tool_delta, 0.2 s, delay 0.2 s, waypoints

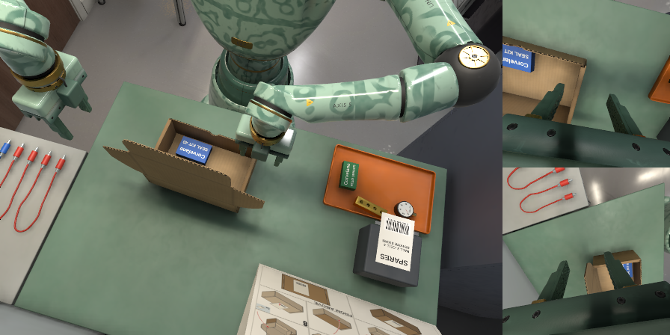R -301 577 301, -3 100 -9, 32 10 94, 56. L 60 690 282, -2 100 -1, 96 1 -29, 69. Base. Camera 1591, 5 94 34, 100 -6 0

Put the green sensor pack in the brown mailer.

R500500500 L510601499499501504500 B500500500
